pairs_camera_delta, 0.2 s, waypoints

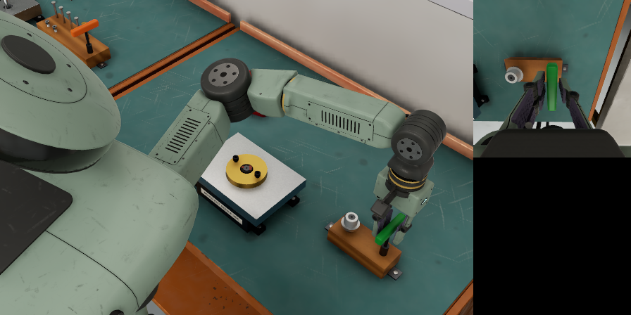R 294 139 1106, 1 70 72, 71 50 -49, 26. Base. Camera 1006, -1 -69 -72

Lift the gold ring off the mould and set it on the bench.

position x=+0 y=+0 z=+0 grip=-1 | base forward=+0 left=+0 turn_left=+0.0
